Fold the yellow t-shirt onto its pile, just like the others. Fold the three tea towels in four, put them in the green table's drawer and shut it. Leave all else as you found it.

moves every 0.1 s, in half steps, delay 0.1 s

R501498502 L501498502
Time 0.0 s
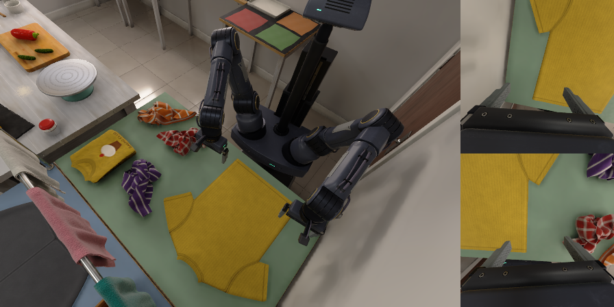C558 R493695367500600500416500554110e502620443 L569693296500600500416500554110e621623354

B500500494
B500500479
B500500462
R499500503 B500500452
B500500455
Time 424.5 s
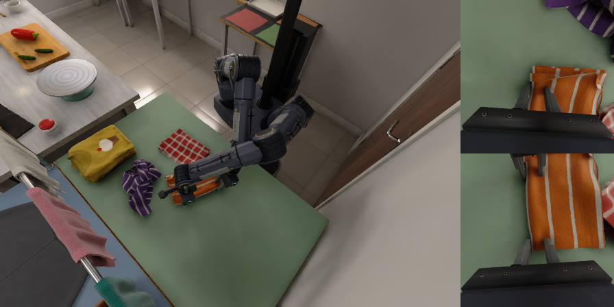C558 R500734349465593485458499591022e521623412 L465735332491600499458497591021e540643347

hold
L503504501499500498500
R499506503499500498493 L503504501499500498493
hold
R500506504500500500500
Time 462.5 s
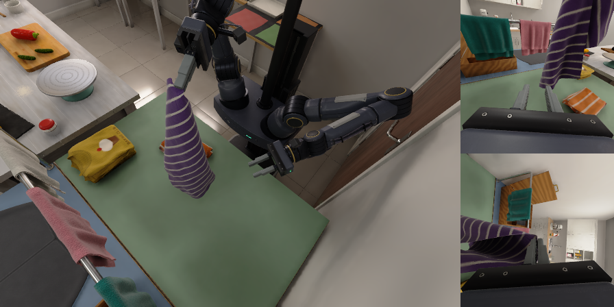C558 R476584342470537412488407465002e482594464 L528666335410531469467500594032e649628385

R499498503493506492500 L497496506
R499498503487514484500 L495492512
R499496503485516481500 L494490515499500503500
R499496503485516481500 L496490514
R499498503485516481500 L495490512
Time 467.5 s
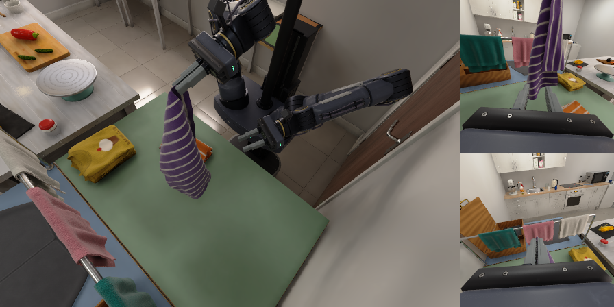C558 R474585342428537442437500578002e500597444 L518652352409521465464500593032e643616394

hold
hold
hold
hold
hold
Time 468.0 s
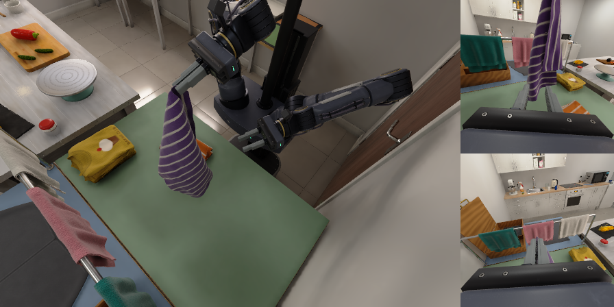C558 R474585342428537442437500578002e500597444 L518652352409521465464500593032e643616394

hold
hold
hold
hold
hold
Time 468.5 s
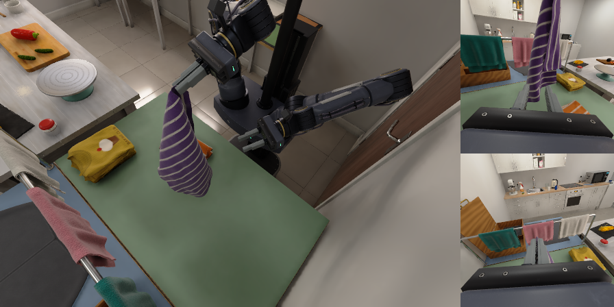C558 R474585342428537442437500578002e500597444 L518652352409521465464500593032e643616394

hold
hold
hold
hold
hold
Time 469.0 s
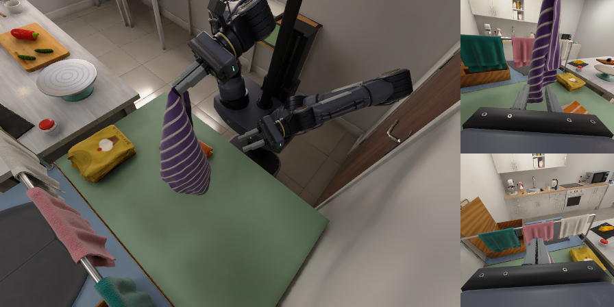C558 R474585342428537442437500578002e500597444 L518652352409521465464500593032e643616394

hold
hold
hold
hold
hold
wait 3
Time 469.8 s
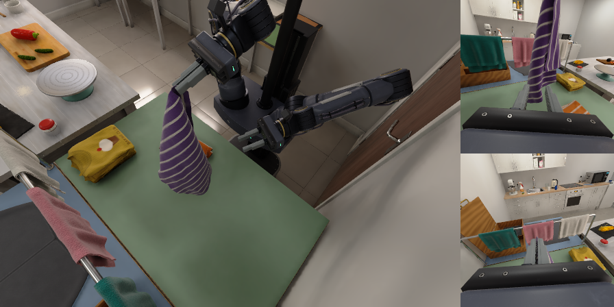C558 R474585342428537442437500578002e500597444 L518652352409521465464500593032e643616394

hold
hold
hold
hold
hold
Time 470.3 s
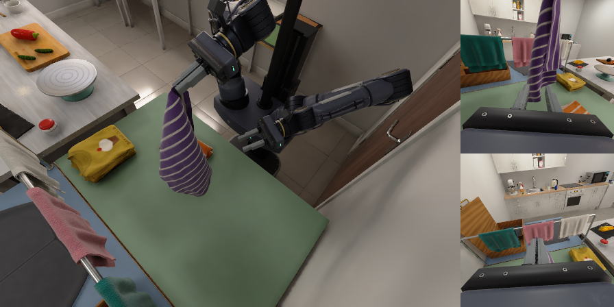C558 R474585342428537442437500578002e500597444 L518652352409521465464500593032e643616394

hold
hold
hold
hold
hold
